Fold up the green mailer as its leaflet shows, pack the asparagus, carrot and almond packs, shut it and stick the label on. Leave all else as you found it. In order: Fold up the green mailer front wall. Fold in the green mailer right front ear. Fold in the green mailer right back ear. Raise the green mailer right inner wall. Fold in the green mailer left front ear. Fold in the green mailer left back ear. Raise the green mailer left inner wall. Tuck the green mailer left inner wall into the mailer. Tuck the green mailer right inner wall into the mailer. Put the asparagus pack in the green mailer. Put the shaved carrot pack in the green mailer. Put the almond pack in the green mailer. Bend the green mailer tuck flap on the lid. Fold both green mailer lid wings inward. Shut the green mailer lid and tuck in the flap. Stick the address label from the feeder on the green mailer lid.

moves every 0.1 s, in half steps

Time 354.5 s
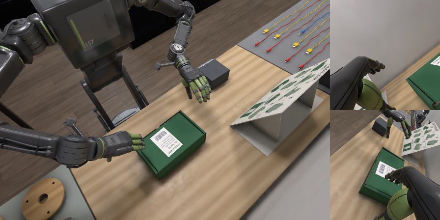C555 R449662320495600507582500557096t515488623i521604625m504607625r488607622l472605602e363596316 L516669377527577442468564570096t515512623i521396625m503393625r488393622l472396602e512644497

hold
hold
hold
hold
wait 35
done
